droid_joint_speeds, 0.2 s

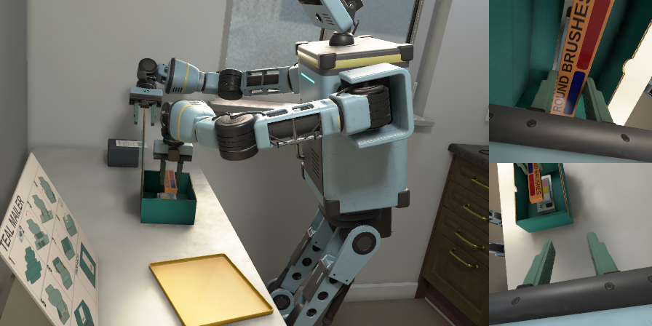R joints 81 32 -49 46 101 -94 -87, 597 -264 209, -7 69 -72, 99 10 1, 45. L joints 84 9 -85 76 72 -87 -18, 489 6 102, 0 0 -100, -100 -10 0, 35. Torso joints 496. Base. Camera 479 1392 636, -14 -94 -31, -99 10 13

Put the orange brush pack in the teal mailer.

[0.00, 0.00, 0.00, 0.01, 0.00, 0.00, 0.00, 0.59, -0.22, -0.10, -0.10, -0.27, -0.18, 0.24, -0.14, 0.70, 0.000, 0.000, 0.000, 0.00]
